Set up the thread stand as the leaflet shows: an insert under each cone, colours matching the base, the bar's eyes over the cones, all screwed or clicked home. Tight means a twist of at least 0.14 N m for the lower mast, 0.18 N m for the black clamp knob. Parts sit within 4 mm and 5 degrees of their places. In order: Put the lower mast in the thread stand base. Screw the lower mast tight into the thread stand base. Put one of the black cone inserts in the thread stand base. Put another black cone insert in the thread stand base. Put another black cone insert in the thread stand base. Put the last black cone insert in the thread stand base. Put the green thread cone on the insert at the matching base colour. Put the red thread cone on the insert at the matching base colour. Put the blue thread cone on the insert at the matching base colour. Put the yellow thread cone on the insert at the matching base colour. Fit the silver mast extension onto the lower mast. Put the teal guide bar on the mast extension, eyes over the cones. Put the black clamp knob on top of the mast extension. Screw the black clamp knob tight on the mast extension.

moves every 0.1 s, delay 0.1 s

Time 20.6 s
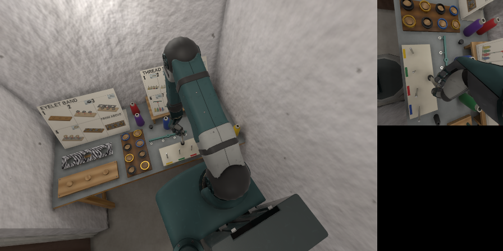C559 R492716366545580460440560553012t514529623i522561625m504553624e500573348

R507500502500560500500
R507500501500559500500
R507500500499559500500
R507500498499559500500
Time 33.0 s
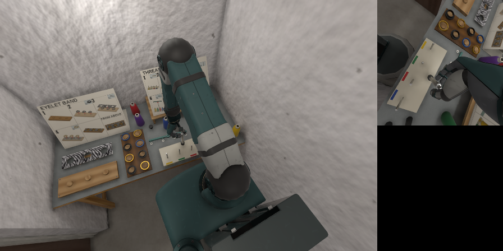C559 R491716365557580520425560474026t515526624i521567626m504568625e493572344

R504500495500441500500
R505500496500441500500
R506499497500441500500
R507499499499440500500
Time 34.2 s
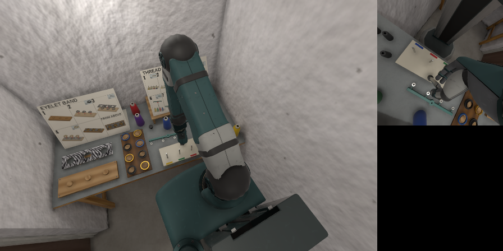C559 R492716364489580559515560421023t515527624i521565626m504566625e496569344

Ri500493500m500495500
Ri500498499m500495500
Rm500495500
Rm500494500
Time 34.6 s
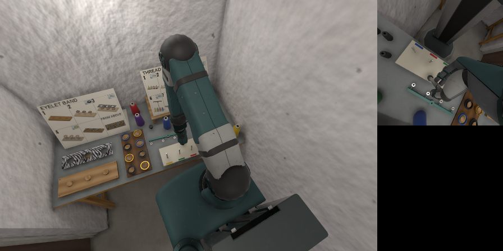C559 R492716364489580559515560421020t515525624i522561626m504559625e496569344

Rm500495500
Rm500494500
Rt500502500m500499499
Rt500507499i499496499m501498499
Rt501512498i499493498m501498498
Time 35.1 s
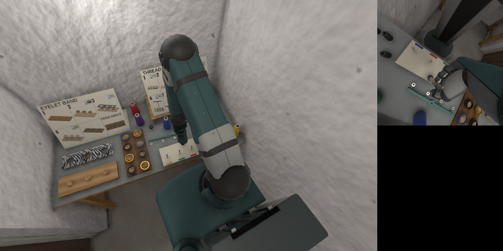C559 R492716364489580559515560421017t515526624i521561625m504555626e496569344

Rt501512497m501497498
Rt500510498m500496498
R499500500501513500500t500510497i499492497
R496500500501537500500t500511497i499490496m500495497
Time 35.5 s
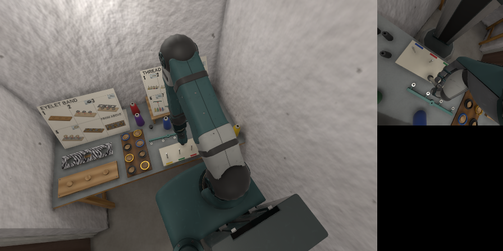C559 R492716364494580559509560420014t515529624i521561625m504555625e495570344

R494500501501553500500t501513496i499489496m500494497
R494500502501559500500t502512497
R495500503501560500500m501495498
R495500504501559500500
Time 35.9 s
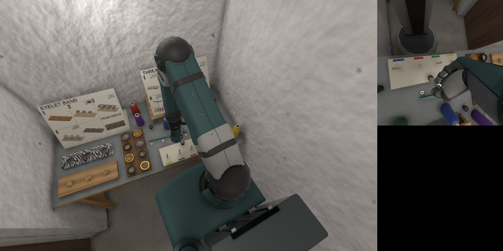C559 R492716364541580544447560440012t515530623i521561625m504554625e493571344

R497500505501559500500
R498500506501559500500
R500500506501559500500t501512497i499490497
R501500506501560500500
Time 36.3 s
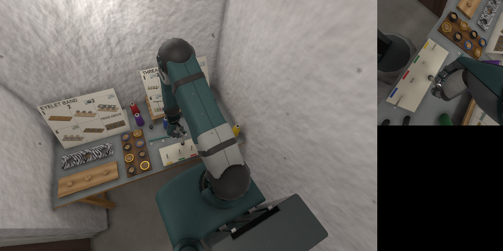C559 R491716365560580496420561503013t516530623i521561625m504554625e495573346

R503500506501560500500
R504500505501559500500
R505501504500559500500
R506501503500559500500
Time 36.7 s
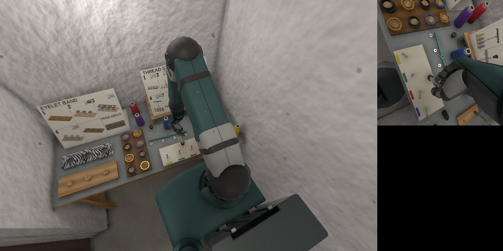C559 R492716366535580451453560565012t515530623i521561625m504554625e500573348

R506500502499559500500i499488496m500497498
R507500500499559500500
R507500499499559500500
R506500498499560500500
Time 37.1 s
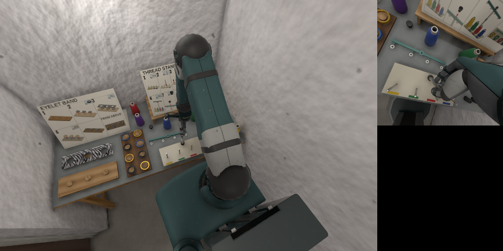C559 R492716366484580443521559578012t515530623i521561625m504554624e506572350

R506500496499559500500
R505501495499559500500
R504500495498559500500
R503500494498559500500t501512497i500490496m500497499
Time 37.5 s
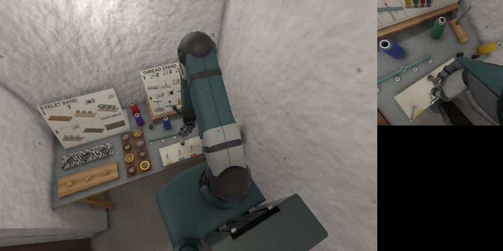C559 R493716365445580477573560533013t515530623i521561625m504554624e507570349

R501500493499560500500i500488496
R500500493499560500500
R499500494499559500500
R497500494500559500500
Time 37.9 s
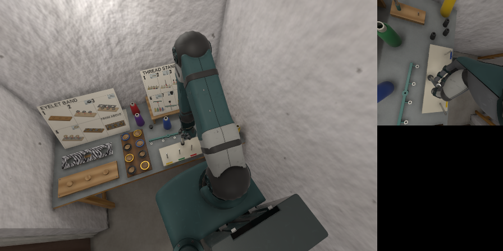C559 R493716365447580528571560463012t514530623i523560625m504553624e503569347

R498500496500546500500t501506499i499495498m500499500
R499500498500522500500t501500500i499500500m500500501
Rt501498500i500503500m500502500
Rt501496500i500505500m500505500
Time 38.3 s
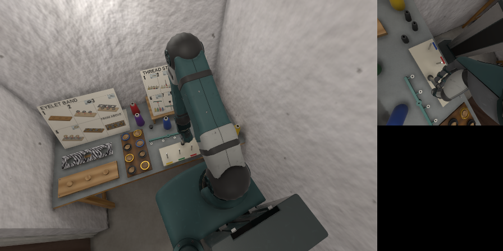C559 R493716364463580547550560437015t514527624i522561625m504553625e499569346

hold
Rt500498500
hold
Ri500501500
R501500501500487500500t500502500i500502500m500508500
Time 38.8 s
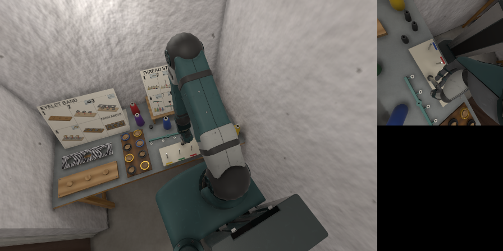C559 R493716364463580547550560437022t514525624i522565625m504558625e499569346

R502500503500463500500i499502500m500509500
R503500505500447500500
R503500507500442500500t501501501m500504501
R501500507500441500500
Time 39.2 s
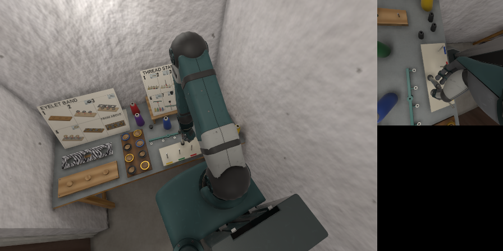C559 R493716365443580519576560475025t514526624i522567625m504566625e504570348

R500500506500441500500
R498500506500441500500
R497500505501440500500
R496500504501440500500
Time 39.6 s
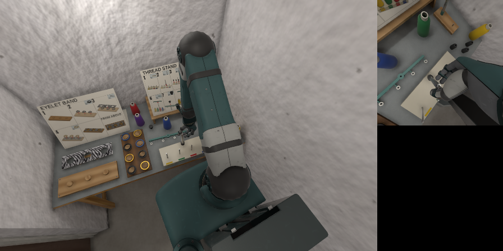C559 R493716365449580467567560543026t515526625i522567625m504568625e507571350

R495500504500441500500
R494500503500441500500
R494500501500440500500t499501499
R494500500500441500500
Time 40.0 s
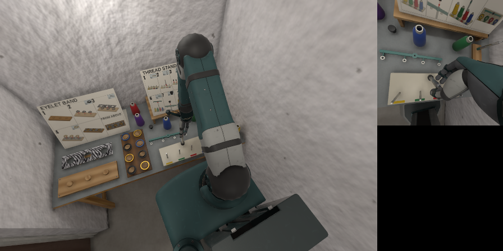C559 R492716366494580440508560579026t515526625i522567625m504568625e504573350

R494500498500441500500
R494500497500441500500
R496500496500441500500
R497500495500441500500t500499500
